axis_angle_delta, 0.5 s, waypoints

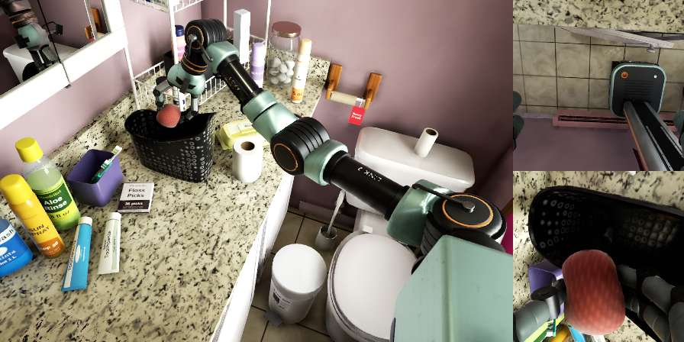R 714 -476 213, 40 10 -91, -87 -27 -41, 37, tips 0 -32 146, 12 21 147, -12 24 147. L 314 326 334, 0 0 -100, 0 -100 0, 126, tips 0 75 145, 12 -74 147, -12 -74 147. Camera 282 161 757, 20 -68 -71, -94 -35 7

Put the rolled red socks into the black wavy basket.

right position: 1.1 -0.1 -9.4; gripper: 2.2; thumb: 0.0 0.4 -0.1; index: 0.0 -0.3 0.0; middle: 0.0 -0.3 -0.1
